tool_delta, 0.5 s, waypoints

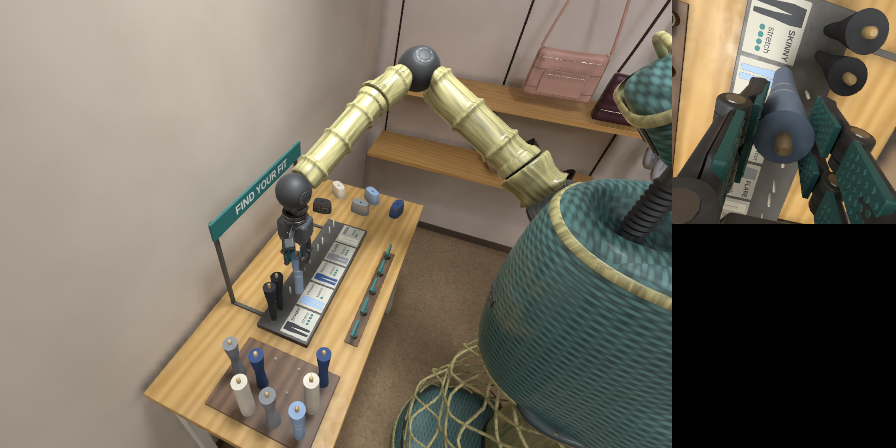R -83 718 652, 0 100 -1, -92 0 39, 33. Camera 963, 2 67 74, 100 -4 0

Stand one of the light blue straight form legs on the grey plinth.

R468552535500499500482
